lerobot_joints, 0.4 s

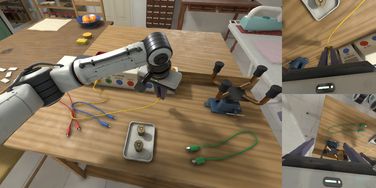R joints 54 83 -29 123 91 -96 26, 407 -368 210, 34 7 -94, -21 98 0, 128. L joints 72 14 -71 91 58 -92 47, 532 -2 77, 30 -12 -95, 37 93 0, 11. Torso joints 318. Base. Head 10 47. Camera 148 14 487, 67 12 -73, 18 -98 0
{"right_j1.pos": 54.2, "right_j2.pos": 82.7, "right_j3.pos": -28.6, "right_j4.pos": 123.1, "right_j5.pos": 91.4, "right_j6.pos": -96.1, "right_j7.pos": 26.0, "right_grip.pos": 100, "left_j1.pos": 71.8, "left_j2.pos": 14.3, "left_j3.pos": -70.7, "left_j4.pos": 90.8, "left_j5.pos": 57.5, "left_j6.pos": -91.6, "left_j7.pos": 47.3, "left_grip.pos": 9, "t1.pos": 318.1, "forward.pos": 0.0, "left.pos": 0.0, "turn_left.pos": 0.0, "pan.pos": 10.1, "tilt.pos": 47.1}

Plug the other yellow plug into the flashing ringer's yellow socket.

{"right_j1.pos": 54.2, "right_j2.pos": 82.7, "right_j3.pos": -28.6, "right_j4.pos": 123.2, "right_j5.pos": 91.4, "right_j6.pos": -96.0, "right_j7.pos": 26.0, "right_grip.pos": 100, "left_j1.pos": 71.1, "left_j2.pos": 3.2, "left_j3.pos": -72.3, "left_j4.pos": 76.5, "left_j5.pos": 49.3, "left_j6.pos": -92.5, "left_j7.pos": 64.9, "left_grip.pos": 5, "t1.pos": 318.1, "forward.pos": 0.0, "left.pos": 0.0, "turn_left.pos": 0.0, "pan.pos": 10.2, "tilt.pos": 47.1}
